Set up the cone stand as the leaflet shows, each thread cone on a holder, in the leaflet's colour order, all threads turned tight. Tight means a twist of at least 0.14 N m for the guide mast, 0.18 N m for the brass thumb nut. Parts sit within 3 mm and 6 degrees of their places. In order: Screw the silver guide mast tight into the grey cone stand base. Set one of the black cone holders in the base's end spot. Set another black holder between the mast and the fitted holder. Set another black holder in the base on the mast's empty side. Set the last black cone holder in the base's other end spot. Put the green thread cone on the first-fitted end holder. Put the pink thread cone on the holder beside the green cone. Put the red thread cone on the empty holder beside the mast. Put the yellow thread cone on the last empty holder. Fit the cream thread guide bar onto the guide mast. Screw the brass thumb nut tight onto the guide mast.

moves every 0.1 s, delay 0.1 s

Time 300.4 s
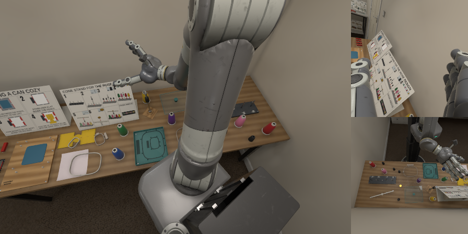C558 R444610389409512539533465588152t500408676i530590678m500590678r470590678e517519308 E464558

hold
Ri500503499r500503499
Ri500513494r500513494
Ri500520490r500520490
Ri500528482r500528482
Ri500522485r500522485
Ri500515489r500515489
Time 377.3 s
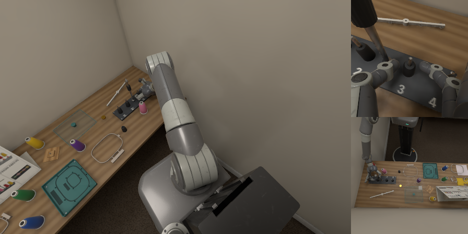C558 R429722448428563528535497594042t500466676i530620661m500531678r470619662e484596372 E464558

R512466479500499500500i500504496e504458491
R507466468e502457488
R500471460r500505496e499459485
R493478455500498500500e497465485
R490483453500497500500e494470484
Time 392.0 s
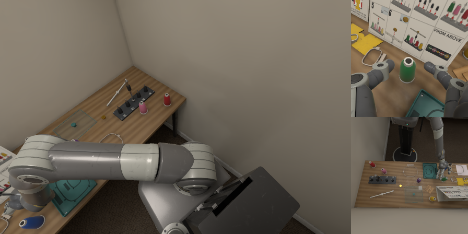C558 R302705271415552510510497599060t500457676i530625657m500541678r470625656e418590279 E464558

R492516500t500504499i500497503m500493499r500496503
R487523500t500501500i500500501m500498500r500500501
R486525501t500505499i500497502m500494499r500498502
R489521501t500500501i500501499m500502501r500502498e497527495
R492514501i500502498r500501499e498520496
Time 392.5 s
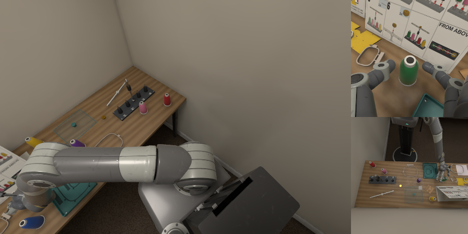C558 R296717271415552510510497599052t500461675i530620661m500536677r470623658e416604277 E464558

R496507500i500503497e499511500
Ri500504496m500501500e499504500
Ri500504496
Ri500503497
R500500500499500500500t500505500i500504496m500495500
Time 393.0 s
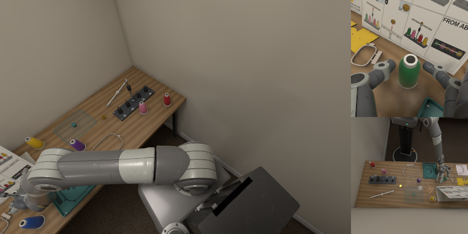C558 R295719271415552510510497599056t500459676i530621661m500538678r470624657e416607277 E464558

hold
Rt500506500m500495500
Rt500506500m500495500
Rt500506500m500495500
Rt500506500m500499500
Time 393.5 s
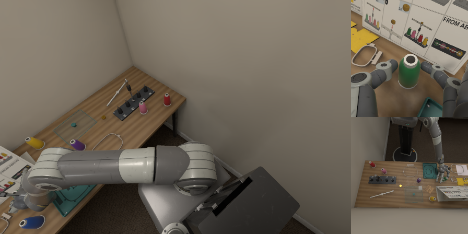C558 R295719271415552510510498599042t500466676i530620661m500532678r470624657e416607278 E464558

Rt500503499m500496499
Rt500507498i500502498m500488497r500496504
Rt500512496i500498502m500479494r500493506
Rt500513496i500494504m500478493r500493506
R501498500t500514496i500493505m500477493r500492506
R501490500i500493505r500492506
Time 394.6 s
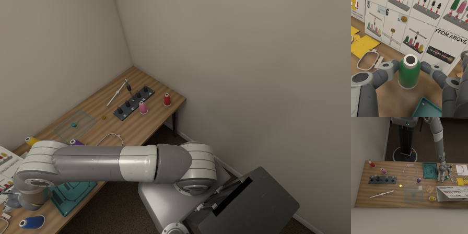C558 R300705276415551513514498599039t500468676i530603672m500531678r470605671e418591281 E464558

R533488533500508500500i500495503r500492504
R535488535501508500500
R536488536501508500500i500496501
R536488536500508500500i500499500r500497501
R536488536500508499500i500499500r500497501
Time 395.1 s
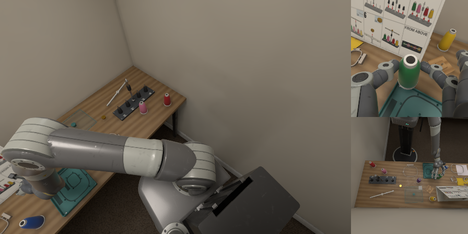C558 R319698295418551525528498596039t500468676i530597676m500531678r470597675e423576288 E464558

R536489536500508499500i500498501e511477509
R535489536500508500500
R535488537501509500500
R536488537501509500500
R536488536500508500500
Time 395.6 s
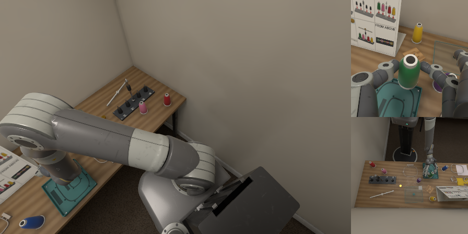C558 R337692313422552536541498591039t500468676i530595676m500531678r470594676e430564294 E464558

R536489536500508500500
R536489536500508500500
R536488536500508500500
R535488536500508500500e513484507
R535488536501508499500e513485507
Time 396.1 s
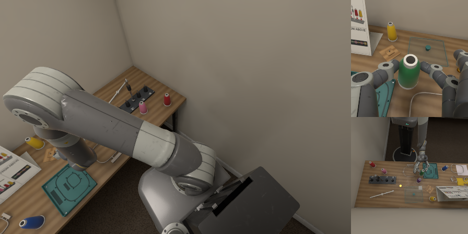C558 R360685336429552548555498584039t500468676i530595676m500530678r470594676e437554301 E464558

R535488535501508499500e515486510
R536488536500509500500e515487511
R536488536500509500500e515487511
R535488535500508500500e516488510
R535488535500508500500
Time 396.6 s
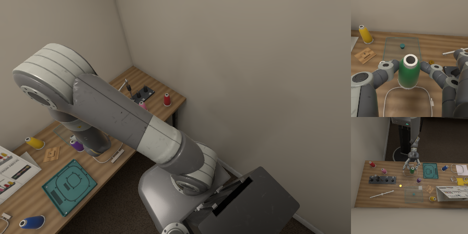C558 R378679354437552557566498575039t500468676i530595676m500530678r470594676e446547307 E464558

R535489536500508500500
R534491538501508500500
R531495541501508500500
R526500542500507500500
R521506545500507499500
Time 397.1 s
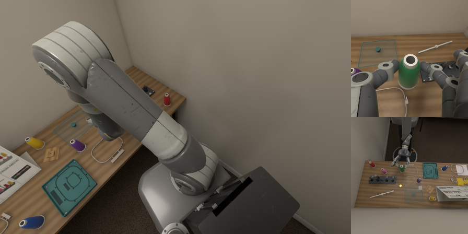C558 R396674375446551566577498564039t500468676i530595676m500530678r470594676e454543316 E464558

R515512546500506499500
R507519545500505500500
R500525543500504500500e488528524
R493528538500503500500e486531522
R489528532e487532520
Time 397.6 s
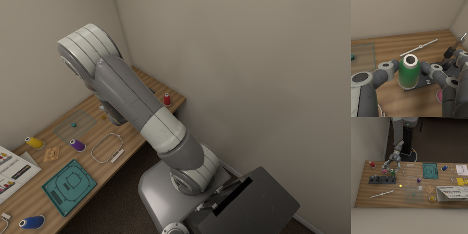C558 R400686402453552571583497556039t500468676i530595676m500530678r470594676e450556329 E464558

R490522523e490526514
R492515515
R495507506
hold
hold
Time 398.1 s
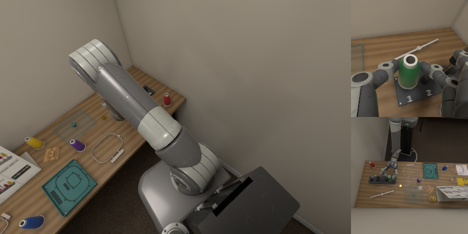C558 R397694410453552572583497556039t500468676i530595676m500530678r470594676e447564334 E464558

hold
R499505500
R499512500499500501500
R499521500
R500526501
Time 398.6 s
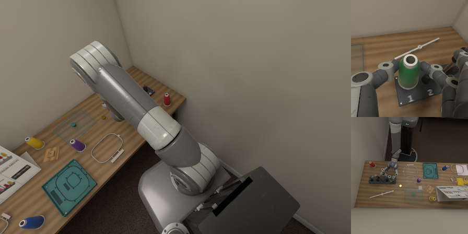C558 R396699410453552571583498556039t500468676i530595676m500530678r470594676e445569336 E464558

R501529500
R500528500
R501522499
R501515499
R500509499e495510500
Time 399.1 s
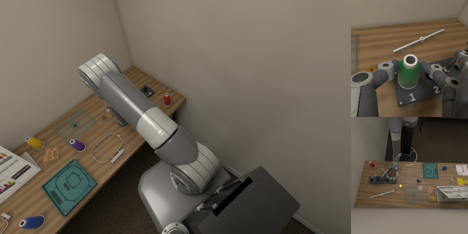C558 R397713410453552571583499556039t500468676i530595676m500530678r470594676e443581340 E464558

R500506500t500511497m500483495
R500504500t500504499m500494499
Rt500499500m500501500
Rt500498500m500502500
Rt500497500m500503500
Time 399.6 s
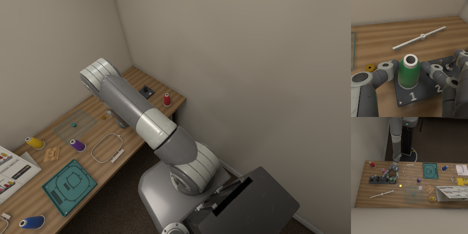C558 R396715410453552571583499556043t500467676i530595676m500533678r470594676e441583340 E464558

Rt500496500m500504500
R500500500t500493500i500514492m500506500r500514493
Rt500495500i500517491m500504500r500517491
Ri500520488r500517490
R500498500t500496500i500516489m500503500r500516489
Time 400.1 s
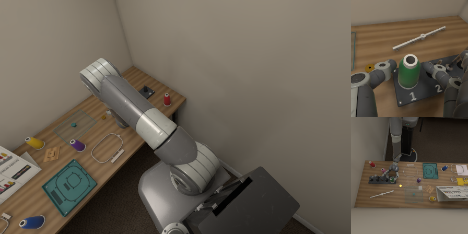C558 R396715410453552571583499556054t500460676i530613666m500538678r470611667e442583340 E464558

R501490500i500513490r500514490
R503480500r500511492
R514475500498498499500i500505496r500506495
R526473501497496497500i500502498
R540476503495494496500i500501499
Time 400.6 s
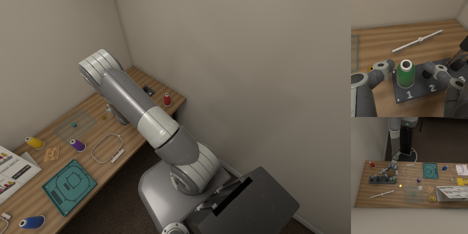C558 R402704410452554569581498558059t500458676i530624657m500540678r470623658e448571340 E464558

R549481503494492495500e539466513
R552483503494491495500i500503497e542469512
R552484503494491494500e544470510
R552486503494491494500e544474509
R550492503494492494500e540481509
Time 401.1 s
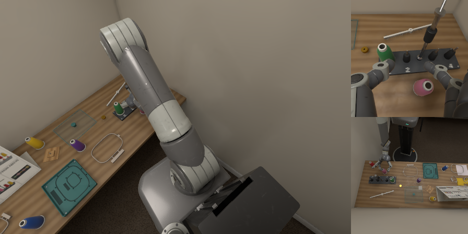C558 R433694411448567553570497572060t500458676i530622659m500540678r470623658e470554346 E464558

R541508502495494495500e528497514
R528522502496495496500e514511518
R515526501
R506521501499499499500
R502512500
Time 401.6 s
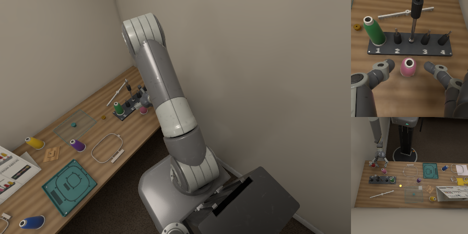C558 R443704412449572547565497576060t500458676i530622659m500540678r470623658e477559354 E464558

hold
hold
hold
R499508501t500502500i500502498m500497500
R496516503t500507499i500500499m500490498r500499501
R493523506t500503499i500502498m500496499r500501499
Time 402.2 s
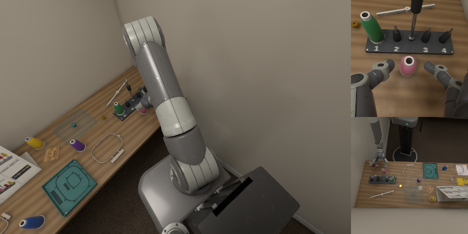C558 R442709413449572547565497576055t500459676i530621660m500538678r470623658e476563356 E464558

R493525507t500501500i500505496m500501500r500502498e490525510
R495521505i500503497m500504501r500502498
R496514503i500505496
R498507501i500502498r500503497
hold
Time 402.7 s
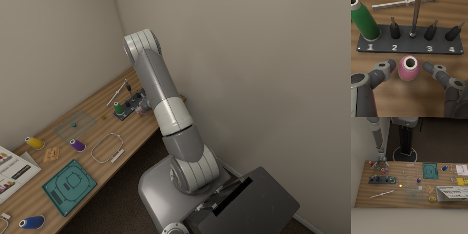C558 R440718415449572547565497576054t500460676i530624657m500538678r470622659e473572360 E464558

hold
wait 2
Rt500505500m500495500r500502498
hold
Rt500505500m500495500
Rt500505500m500495500
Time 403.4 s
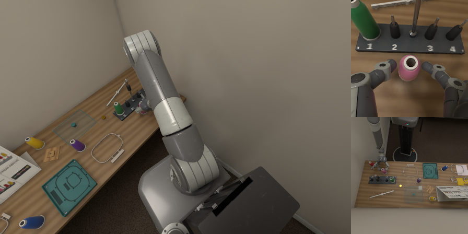C558 R440718415449572547565497576047t500464676i530625657m500534678r470622660e473572360 E464558

Rt500505500m500495500
Rt500505500m500499500
Rt500502499m500496499
Rt500507498i500495504m500488497r500500499
Rt500511497i500493506m500480494r500496503
Rt500513496i500493506m500478493r500493505
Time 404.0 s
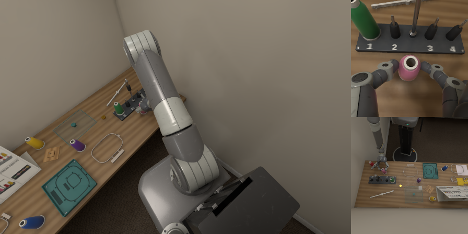C558 R440718415449572547565497576040t500468676i530621660m500531678r470618663e473572360 E464558

R500494500t500514496i500492506m500478493r500494505
R500484500i500492506r500496503
R499475500500501500500i500492506r500498501
R496469500500503500500i500492505r500498501e499474483
R491472502500507500500i500492505r500498501
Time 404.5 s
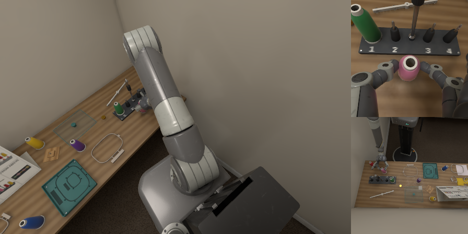C558 R439710415450572548566497575039t500468676i530611668m500530678r470609670e474563355 E464558

R485480504500512500500i500492505r500495503
R481486505500516500500i500492505r500495503
R479488505500518499500
R478488505501519499500r500496502
R477488506501519500500
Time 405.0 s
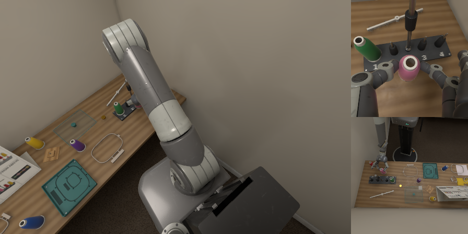C558 R429700418466572560586497551039t500468676i530600675m500530678r470603673e460557341 E464558

R478488506500520500500
R478487506501520499500r500497501
R478488505501518499500
R480490504501516499500r500497501
R483491505501516499500r500496502
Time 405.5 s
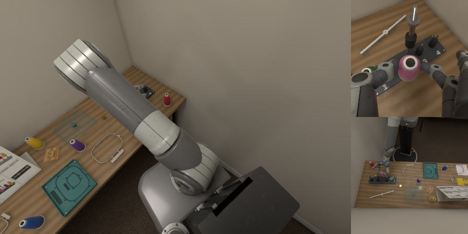C558 R420694421487573568598497522039t500468676i530599675m500530678r470599675e438563319 E464558

R483490506501515499500
R480489505501514500500
R480490505501514500500e467558451
R483494505501513499500
R487501504501511499500
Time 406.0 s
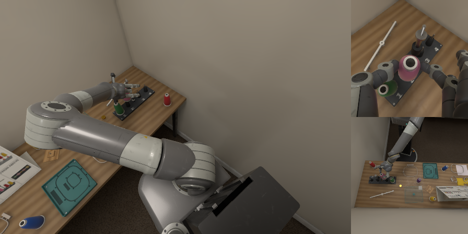C558 R410689424508573568600497492039t500468676i530599675m500530678r470595676e419589293 E464558

R492510502501507499500
R497513501
R500508501
hold
R501500500
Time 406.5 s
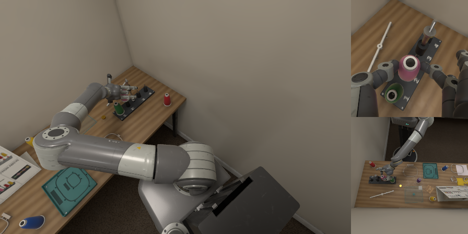C558 R407693425513572568599496485039t500468676i530599675m500530678r470595676e417600291 E464558

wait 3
R501499500
hold
hold
R500504500501501501500
R499511500501501502500
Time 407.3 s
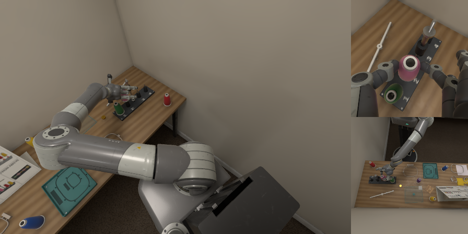C558 R407694425513572568599497485039t500468676i530599675m500530678r470595676e416601291 E464558

R499519500
R500525501
R501529500
R500529500
R500523499
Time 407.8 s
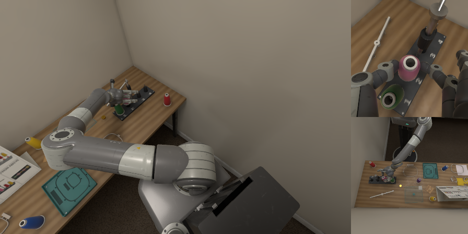C558 R407708425512572568599498485039t500468676i530599675m500530678r470595676e416611293 E464558

R500516499
R500509500
R501506500t500510497m500484495r500499500
R500503500t500504499m500495499r500499500
R500502500t500499500m500501500r500501500
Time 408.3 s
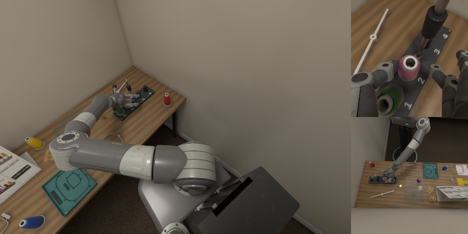C558 R407714425512572569599498485040t500468676i530599675m500530678r470594677e416615294 E464558

Rt500498500m500502500r500501500
Rt500497500m500503500
Rt500496500m500504500
Rt500493500i500512492m500505500r500514492
Rt500495500i500515491r500521488
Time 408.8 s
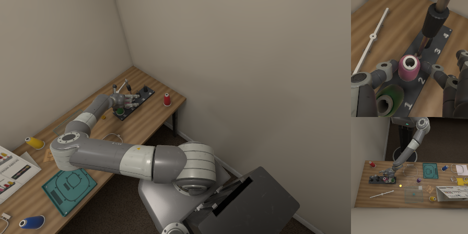C558 R407714425512572569599498485049t500463676i530601674m500535678r470598675e416615294 E464558

Ri500516490r500522486
R500498500t500496500i500514489m500504500r500514490
R500489500i500508493r500509493
R501478500r500509492
R505466500500499500500i500507494r500505496
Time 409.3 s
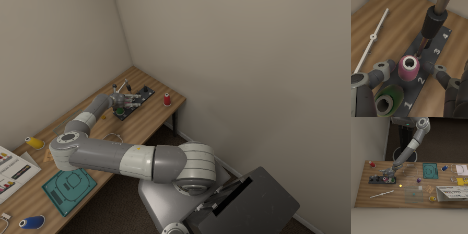C558 R407709425512572569599498485059t500458676i530617664m500540678r470621660e416611293 E464558

R511458500500497500500i500508493r500503497
R519463501500495500500
R526473501499494500500
R530480501499493500500i500505496
R533488501500492499500
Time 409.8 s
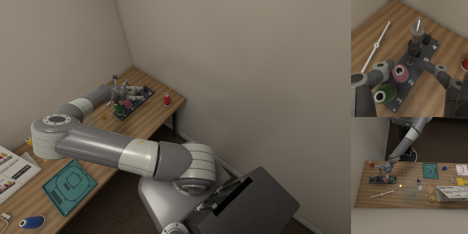C558 R419692426505572569600498495060t500457676i530622660m500540678r470624657e423580301 E464558

R534495501500492499500i500503497
R534498501500492500500e542455548
R536501502500490501500e545464547
R539504501499489501500e544474544
R543506501499489500500e541482541
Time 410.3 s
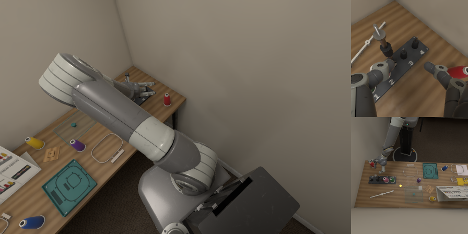C558 R436690426494571570599497511060t500457676i530625657m500540678r470624657e445558325 E464558

R547508502499488500500e539488539
R551509502499487501500e542493539
R554510501499486501500e548496541
R556509501499485500500e552499540
R556509502499485500500e552502537
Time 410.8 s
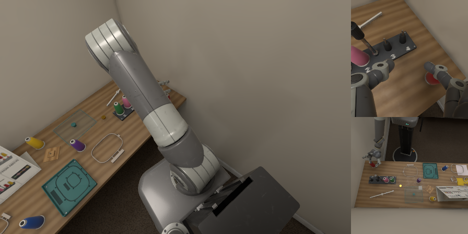C558 R463695427477571566593496536060t500457676i530625657m500540678r470624657e468555345 E464558

R554510502499486500500e549507533
R548512503500488500500
R537515505500491500500
R521518506499495500500
R507517505499498500500
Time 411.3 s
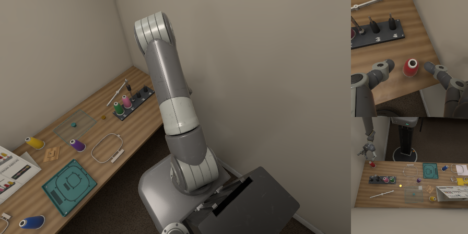C558 R486701428463572560583496555060t500457676i530625657m500540678r470624657e488561360 E464558

R501510503
hold
hold
hold
R498507501m500499500
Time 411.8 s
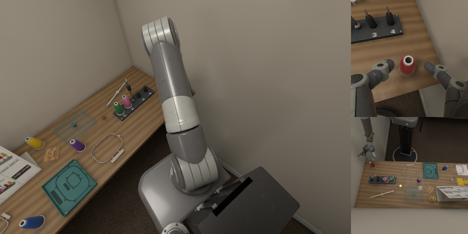C558 R487705429463572559583497556060t500457676i530625657m500540678r470624657e488563361 E464558

R496516503t500504500i500498502m500493499r500498502e494515507
R494523507t500503500i500500501m500498500r500501500e493522510
R493525509t500505500i500498502m500493499r500499501e495525511
R495521507t500501500i500500499m500501500r500501499e497521509
R498514505e498515506
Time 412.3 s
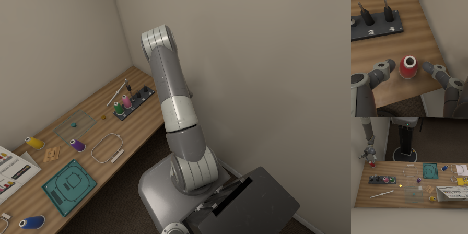C558 R484715432463572558582497556052t500460676i530623658m500535677r470623658e486574366 E464558

R499507502i500503497m500503501r500503497
hold
hold
R500500500r500504496
Rt500504500i500503497m500495500r500503497
